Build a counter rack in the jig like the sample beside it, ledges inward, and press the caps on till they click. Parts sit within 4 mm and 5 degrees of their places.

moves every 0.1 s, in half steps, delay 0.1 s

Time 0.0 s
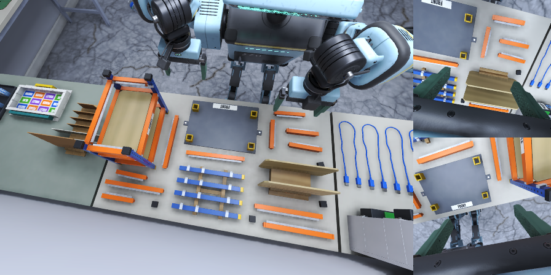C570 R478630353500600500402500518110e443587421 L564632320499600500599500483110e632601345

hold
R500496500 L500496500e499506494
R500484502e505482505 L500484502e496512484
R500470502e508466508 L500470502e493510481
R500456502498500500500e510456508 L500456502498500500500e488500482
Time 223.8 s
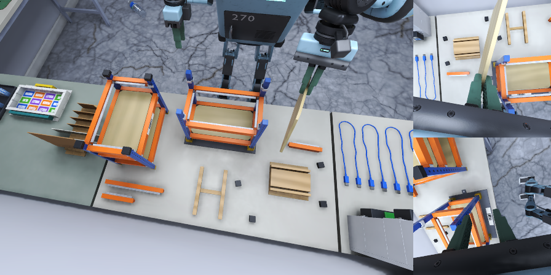C570 R471629389496598481516520597039e409590439 L559608323493591458414516549005e636573368

L393488550477568467500
L392494552477566465500
L390498553477566465500
L391502550478564462500e404478512
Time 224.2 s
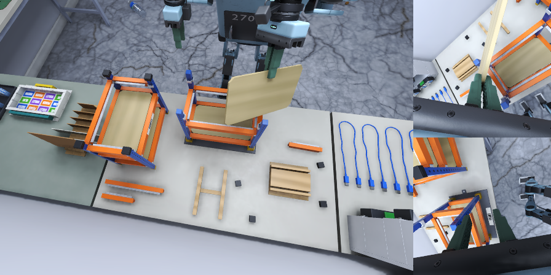C570 R471629389496598481516520597039e409590439 L535606334491584447456545578005e619567368

L394516547478560460500e401484515
L402536544479554464500e404496514
L431566528485538475500
L461590510490520486500
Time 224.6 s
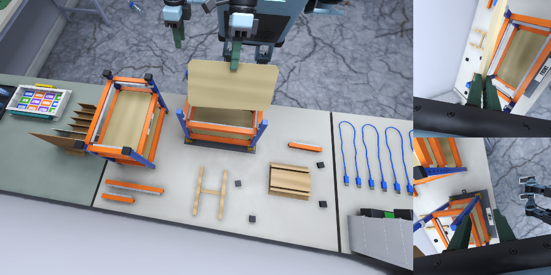C570 R471629389496598481516520597039e409590439 L513612344489578438505563578005e598564371

L485590498497508495500
L497576495
L501542496500500500500
L502514500
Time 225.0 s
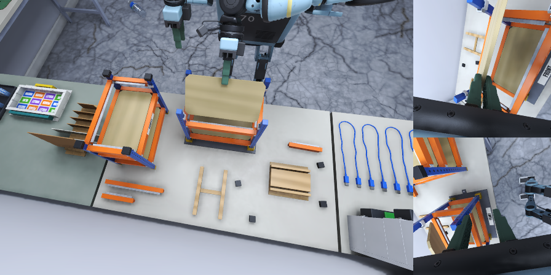C570 R471629388496598481516520597039e409590439 L510630343489577437512564576005e591571368

hold
hold
L503506495
L504514491
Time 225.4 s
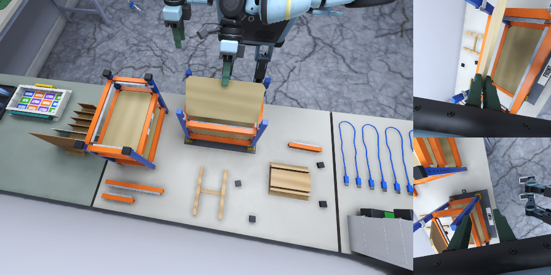C570 R471629389496598481516520597039e409590439 L510630343489576437512564576005e590571367

L501520489
L499520490
L498520492
L499516494
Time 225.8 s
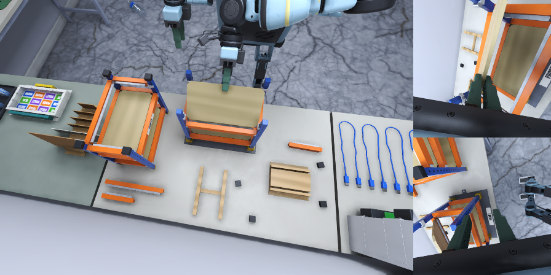C570 R471629389496598481516520597039e409590439 L510635341489577437512564576005e590574366

L500510498
L500504500
hold
L500500500
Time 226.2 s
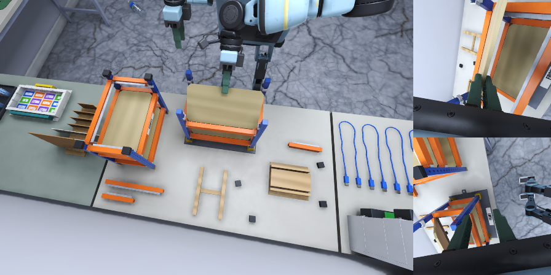C570 R471629389496598481516520597039e409590439 L510637341489577437512564576005e590575365

hold
hold
L500500500500500500517
hold
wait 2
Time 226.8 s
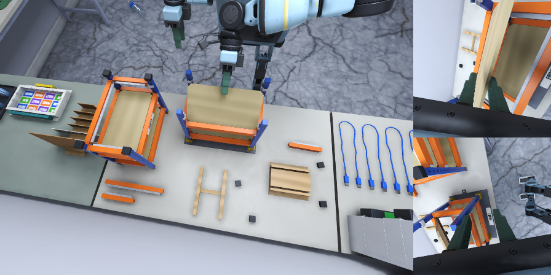C570 R471629389496598481516520597039e409590439 L510637341489577437512564576022e590575365

hold
L501504504
L502512510
L503524520
L505532528e488500503
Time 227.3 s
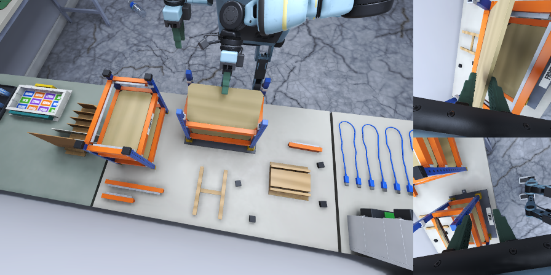C570 R471629389496598481516520597039e409590439 L511638342489576437512564576022e590575365

L505540530
L503542528
L504546524
L502544518
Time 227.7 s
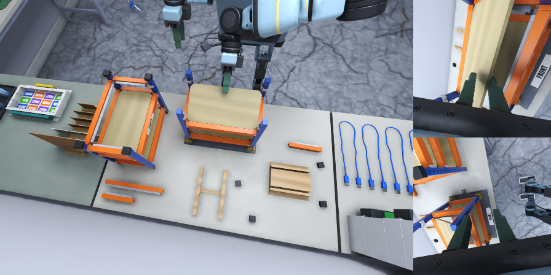C570 R471629389496598481516520597039e409590439 L512647348489576436512564576022e587577365

L502538514
L500530508
L501520506
L501512506
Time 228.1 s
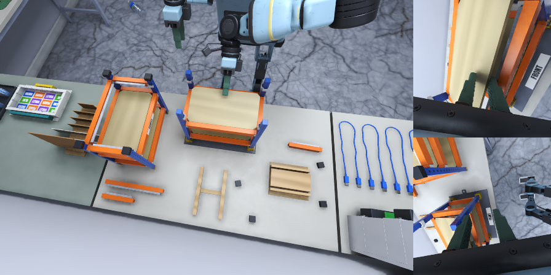C570 R471629389496598481516520597039e409590439 L512655351489577437512564576022e584580364

L502504508
L500498508
L501492512
L502486514
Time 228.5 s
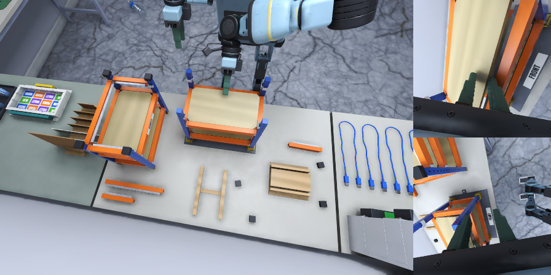C570 R471629389496598481516520597039e409590439 L512656352489577437512564576022e584581364

L502488510
hold
hold
hold
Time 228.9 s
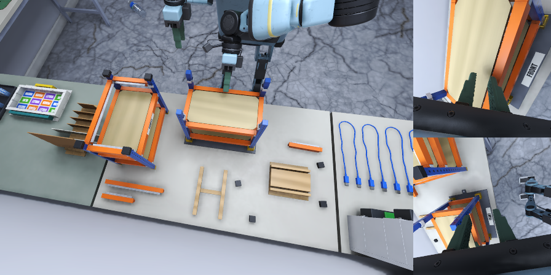C570 R471629389496598481516520597039e409590439 L512654354489576436512564576022e584580364

hold
hold
L502466514500498500514
L510434524501496504500
L534420506508478516500e555458507
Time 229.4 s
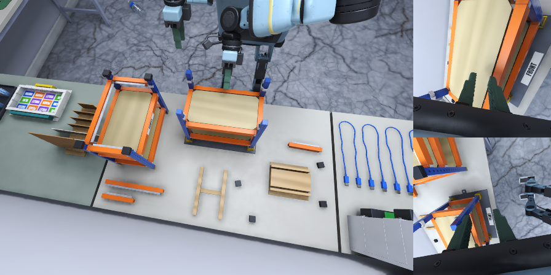C570 R471629388496598481516520597039e409590439 L513649356489577437511564576029e584578365

L562426476518456530500
L578440459522442540500
L582462456523438542500
L582482458524434539500
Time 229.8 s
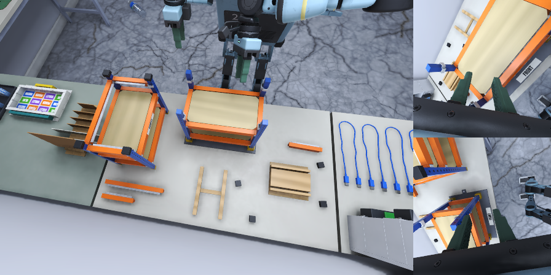C570 R471629389496598481516520597039e409590439 L526635351490582444471552580036e601572364

L580502459524432537500e593520493
L578524459523430535500
L578544459523430533500
L576562460522430530500
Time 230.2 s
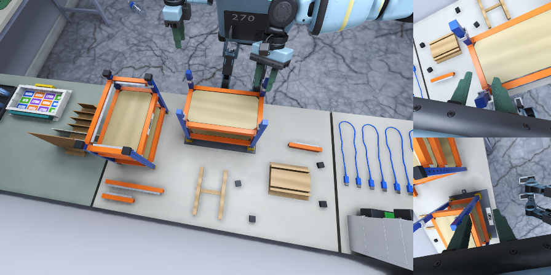C570 R471629389496598481516520597039e409590439 L544637342492589455423523559036e622577362

L577572462521428528500
L577576462523426525500e564554500
L575576462520426524500e559548506
L575578462520426522500
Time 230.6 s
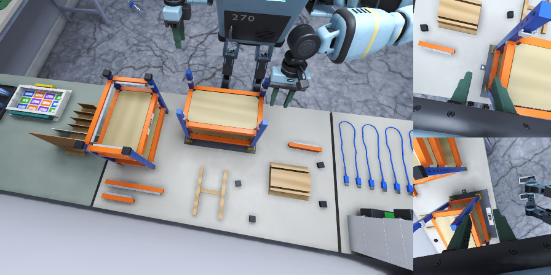C570 R471629389496598481516520597039e409590439 L560652334495594467401498511036e637589361

L575578462521426519500
L577578462520424515500
L577576462519424512500
L575576460519422510500e529540509
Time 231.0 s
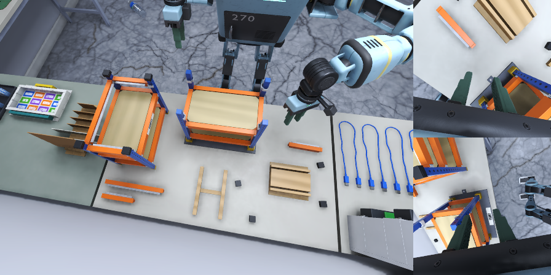C570 R471629389496598481516520597039e409590439 L577669325497598480411488455036e649601363

L575576462519422510500e523536509
L575576462518422506500e516536506
L573572463516426504500e509532504
L562566470515436500500e502532500
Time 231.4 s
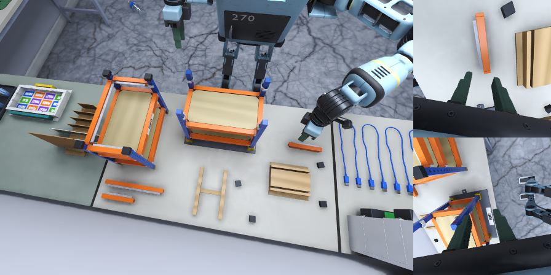C570 R471629389496598481516520597039e409590439 L593686317499600493452493412036e654609364

L546548476510452499500
L526526487506474499500
hold
hold
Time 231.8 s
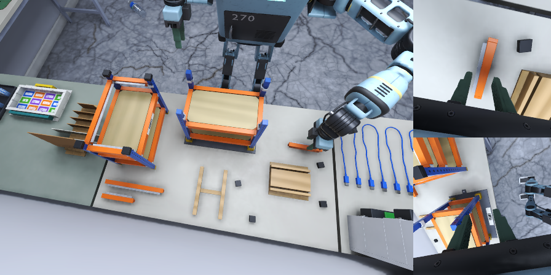C570 R471629389496598481516520597039e409590439 L602695313499600500480500402036e654615364

hold
L498524499
L498548499
L498556500
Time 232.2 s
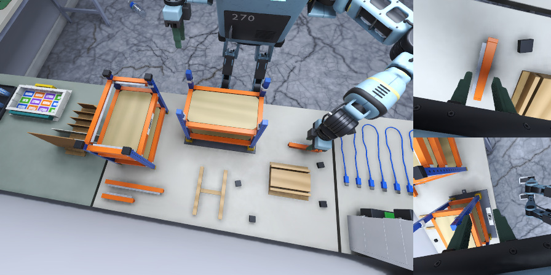C570 R471629389496598481516520597039e409590439 L602698313500600500480500402036e653616364

L500548498
L500530498
hold
hold
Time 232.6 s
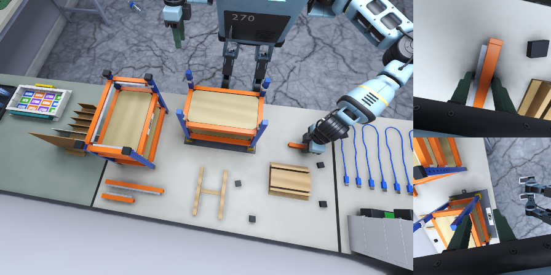C570 R471629389496598481516520597039e409590439 L601707312500600500480500402036e651621363

hold
L500500500500500500464
hold
hold
hold
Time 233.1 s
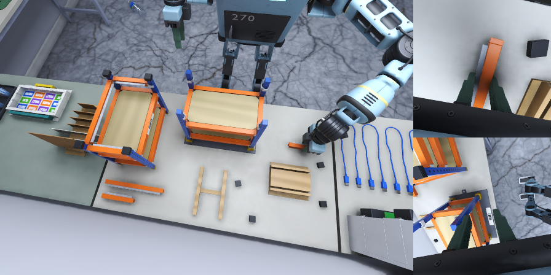C570 R471629389496598481516520597039e409590439 L601706312500600500480499402025e651621363

L500482500
L500454500
L500434500
L500430502
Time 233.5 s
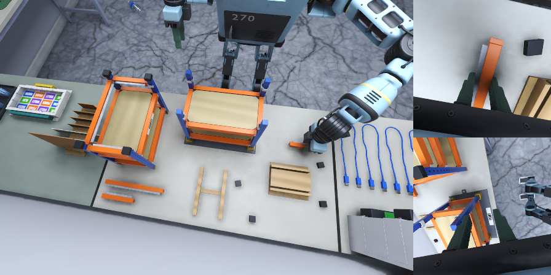C570 R471629388496598481516520597039e409590439 L601702312500600499480499402025e652619363

L500448500e507470504
L500476500
hold
hold
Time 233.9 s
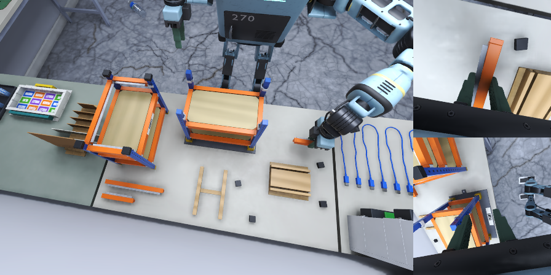C570 R471629389496598481516519597039e409590439 L601691313500600499480499402025e654613364

hold
B501499500
B504495500
B509491500
B514486500
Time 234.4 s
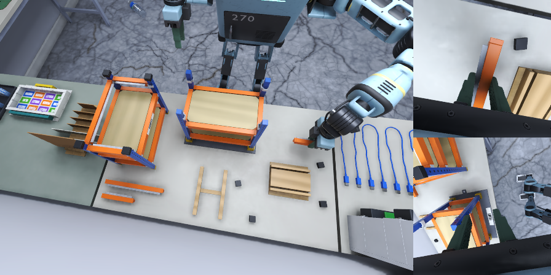C570 R471629388496598481516520597039e408590438 L601691312500600499480499402025e653613364

B519481500
B523476500
L498500499 B526473499
B529470499
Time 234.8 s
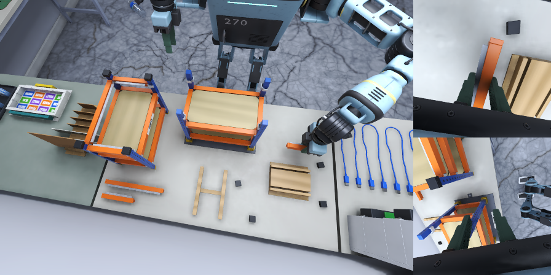C570 R462629382496598481516520597039e399590432 L592691306500600500480499402025e644613358

B532467499
B533465500
B535464500
B536463500
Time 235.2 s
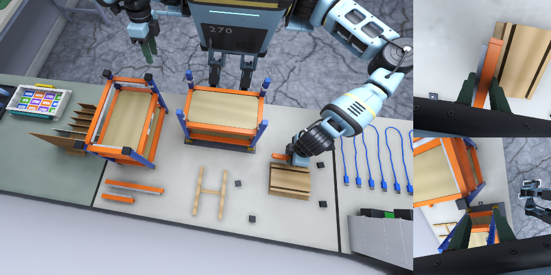C570 R445629372496598481516520597039e383590422 L575691295500600500479500402025e627613347

B535463499
B535463499
B534465500
B532467500
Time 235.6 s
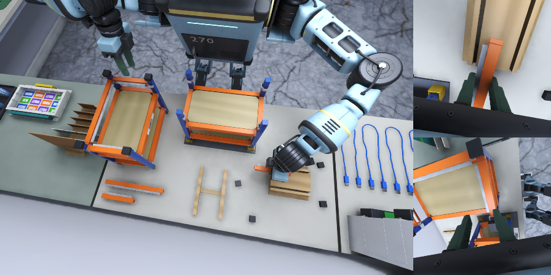C570 R426629359496598481517520597039e364590410 L556691283500600500479500402025e608613334

B530469499
B527472499
B524476500
B519480500
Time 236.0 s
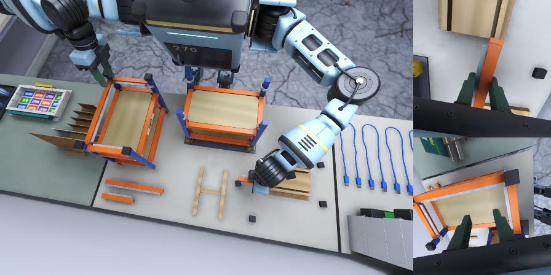C570 R410629349496598481517520597039e348590400 L540691272500600500479500402025e592613324

B515485500
B510489500
B506494500
hold
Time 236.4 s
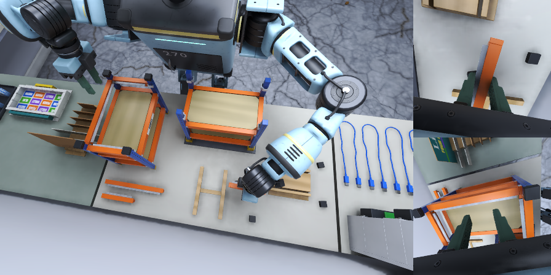C570 R402629344496598481517519597039e340590394 L531691267500600500479500402025e584613318

hold
hold
hold
hold
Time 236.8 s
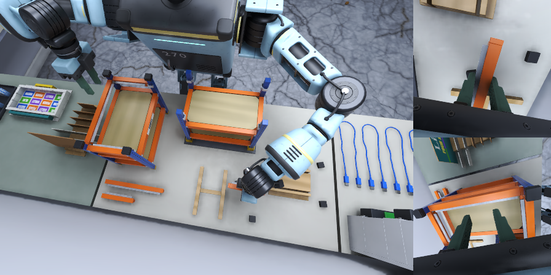C570 R402629344496598481517520597039e339590394 L531691267500600500479499402025e584613318

hold
hold
R496500485500522494497 L485476521500516500500
R491500465501544487500 L465450542500532500500
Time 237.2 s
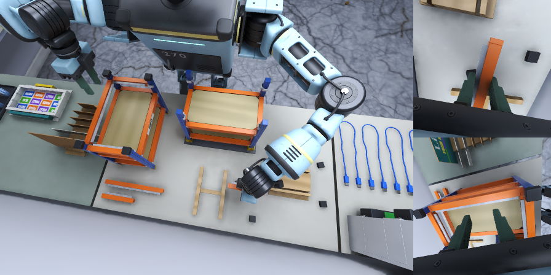C570 R401629343496598481517520597039e339590394 L531691267500600500479500402025e584613318

R489500449503562481500 L449428559500544500500
R487500443503572479500 L443416568500552500500
R486500439505578478500e508490483 L441410573500558500500
R486498439505578480500e511486480 L439412576502558499500
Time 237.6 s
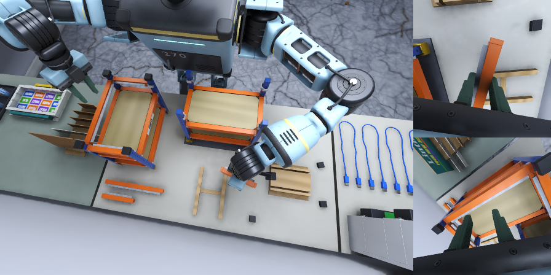C570 R399629334500599483558513581036e340591390 L521677278500600499451499413025e585607319

R486496439505578480500 L439412576502556499500
R486500439508578481500 L439412574502556499500e474450494
R486500439510578481500 L439410574500558500500
R486500439510578481500 L437410574500558500500
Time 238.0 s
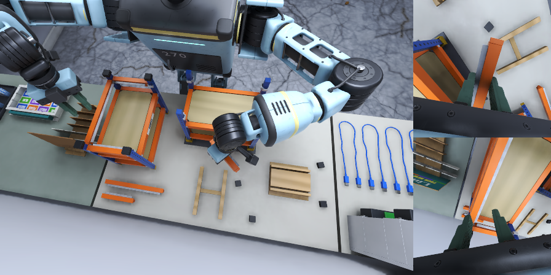C570 R396629321506599487594499535036e343588385 L508658294500600499419499441025e581598319

R484502440510578483500 L439414576502556499500
R486498439512578482500 L439412574502556499500
R486498439514578482500 L437416576502558499500
R486498439514578484500e524488467 L434424579501560502500e435450498
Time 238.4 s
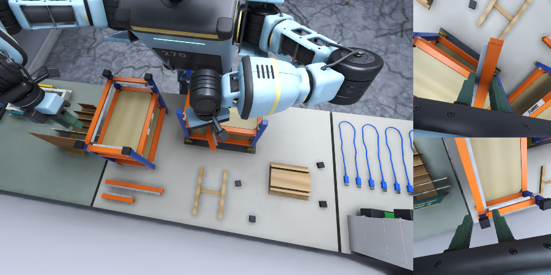C570 R393629308512599490596486477036e346588378 L495639311500600499402500481025e572587317

R486498439515576486500 L428446587501558502500
R487498441517576485500 L423474594500558500500
R486498439517578487500 L428514587500552500500
R484502440519576487500 L440550571502542499500
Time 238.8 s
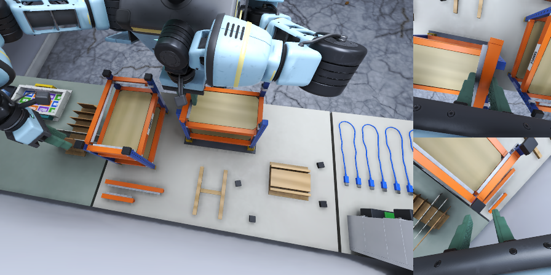C570 R390629295518598493565482426036e352586370 L480627330499600499403500525025e555578316

R488514439521576486500 L462568545502524501500
R488532439522576488500 L484568517501510502500
R490568447518568491500e528524456 L499542502
R491602457516554492500e518538464 L502514499
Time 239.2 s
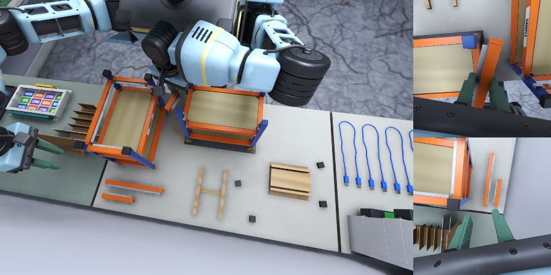C570 R387632282524597496512493401036e360587359 L471640340500600499411500545025e543582313

R492622475509534496500
R495630487504516499500
R497636497
R500634500
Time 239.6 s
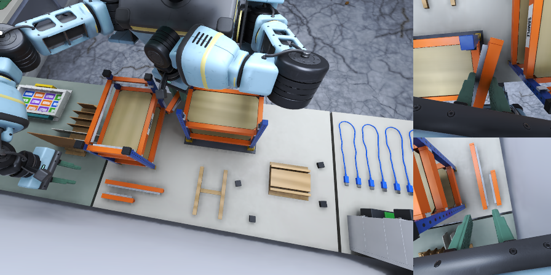C570 R385657275526596497484501401036e361597353 L471641340499600499411500545025e543583312

R500632500
R500628500
R500608500
R500582500
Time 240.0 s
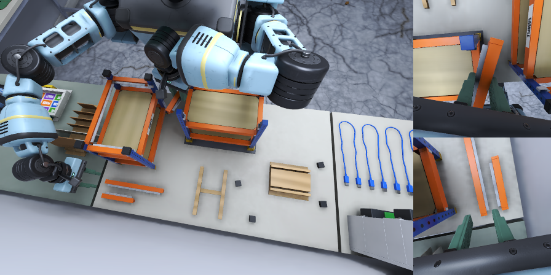C570 R385686275526596497484501401036e361611351 L471641340499600499411500545025e543583312

R502544499 L500500500
hold
R500498500
hold
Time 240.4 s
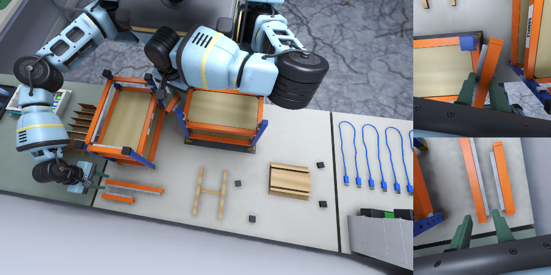C570 R385697275526596497484501401036e363618349 L471641340499600499411500545025e543583312

R500504500 L499500502
R504522499 L500502515
R510542497 L500502525502498499500
R512552497 L506502521502492499500
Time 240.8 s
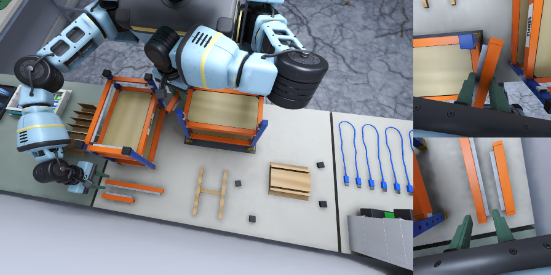C570 R386699275526596497484501401036e363619349 L471642341499600499411500545025e542583313

R512546497499502498500 L510500514502484499500
R508528498 L516500504500476500500
R502508499500500500500 L518500499500472500500
L516500500500474500500
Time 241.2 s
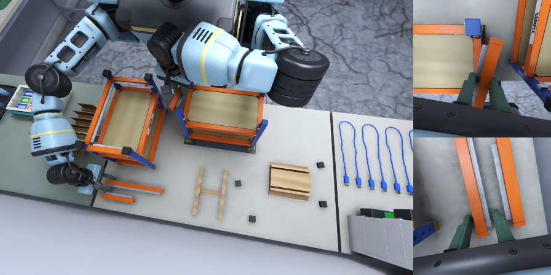C570 R388708275527596497484501401036e366624347 L473642345499600500406499534025e543581313

L512500499500478500500
L508498500500486500500
L506498498500492500500
L503500497500494500500
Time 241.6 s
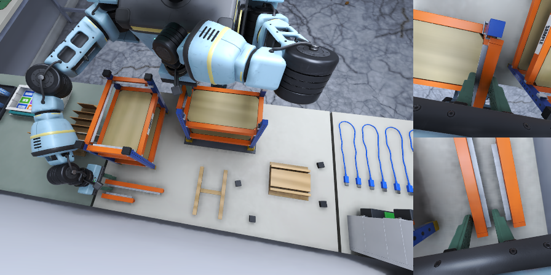C570 R388708275527596497484501401036e366624347 L476642344499600500402499519025e546580314

L501504496
L499508496
L499512498
L500516500e500500500
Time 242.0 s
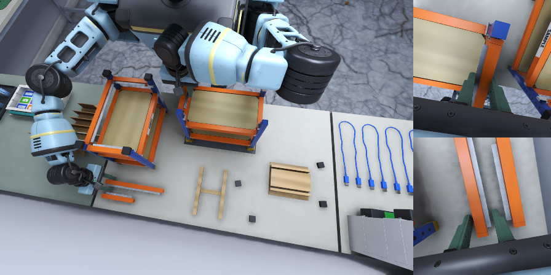C570 R388708275527596497484501401036e366624347 L476643344499600500401499516025e547581314

Re499494498 L500520500
L501520502
L501514502500498500500
L500508500
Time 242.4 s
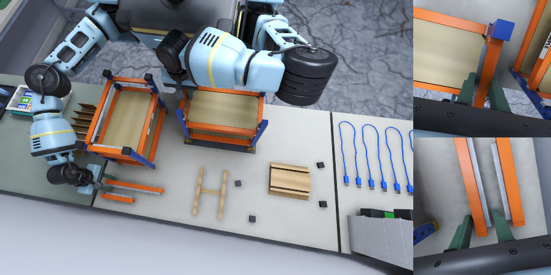C570 R388707275527596496484501401036e366623347 L476647344499600500401499516025e546581313

R501502502
hold
hold
R499500498500500500464 L500504500500500500539
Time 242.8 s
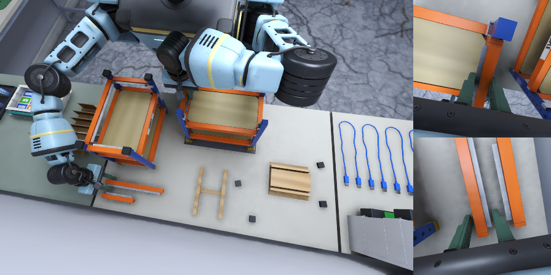C570 R388708275527596497484501401036e366624347 L476647344499600500401499515025e546582313

hold
R500500500
hold
hold
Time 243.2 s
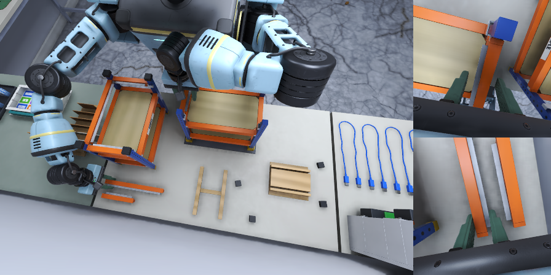C570 R388708275527596497484501401025e366624347 L476648344499600500401499515056e546582313

hold
R498494501 L500494500500502500500
R492468500 L499472498500508500500
R488432501 L497450497500516500500
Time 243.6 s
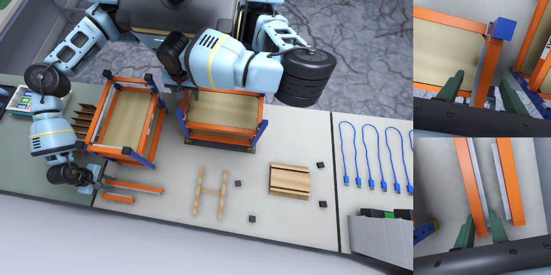C570 R387707275526596497484501401025e366623347 L476647344499600500401499517064e546582313

R488398501 L492452494500540500500
R494380502 L487464491498564501500
R498370499 L486470487498574501500
R500370500 L486472487499576502500
